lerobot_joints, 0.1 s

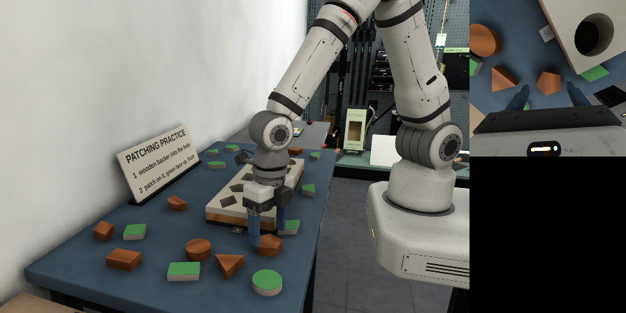R joints -37 23 123 0 34 66, 402 259 45, 0 0 -100, -49 -87 0, 76. Torso joints 572. Base. Camera 294 863 420, 27 -91 -32, -96 -28 -1
{"j1.pos": -37.1, "j2.pos": 22.5, "j3.pos": 123.3, "j4.pos": -0.1, "j5.pos": 33.9, "j6.pos": 66.4, "grip.pos": 69, "t1.pos": 571.6, "forward.pos": 0.0, "left.pos": 0.0, "turn_left.pos": 0.0}

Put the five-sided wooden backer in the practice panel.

{"j1.pos": -37.1, "j2.pos": 24.5, "j3.pos": 123.6, "j4.pos": -0.1, "j5.pos": 31.6, "j6.pos": 66.4, "grip.pos": 66, "t1.pos": 571.7, "forward.pos": 0.2, "left.pos": 0.0, "turn_left.pos": 0.0}
